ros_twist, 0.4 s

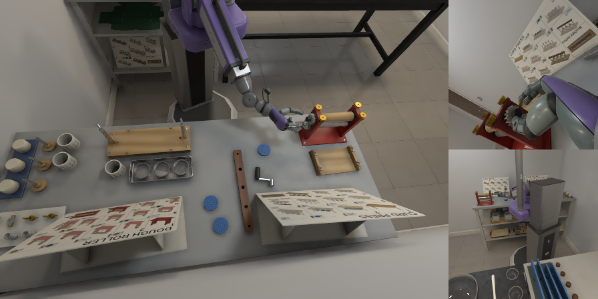R 686 149 995, 36 93 0, 93 -36 -9, 35, tips 15 23 121, 24 73 123, 6 73 122, -9 32 78, -18 32 70. Base. Camera 949 -412 1705, -35 26 -90, 47 88 7

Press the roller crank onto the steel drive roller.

twist: {linear: {x: 0.045, y: 0.014, z: 0.178}, angular: {x: -0.01, y: 0.05, z: 0.07}}
gripper: {position: 0.035}
thumb: {thumb_x: 0.000, thumb_y: 0.000, thumb_z: 0.000}
index: {index_x: 0.000, index_y: 0.000, index_z: 0.000}
middle: {middle_x: 0.000, middle_y: 0.000, middle_z: 0.000}
ring: {ring_x: 0.000, ring_y: 0.000, ring_z: 0.000}
little: {little_x: 0.000, little_y: 0.000, little_z: 0.000}
cmd_vel: {linear: {x: 0.000, y: 0.000}, angular: {z: 0.000}}
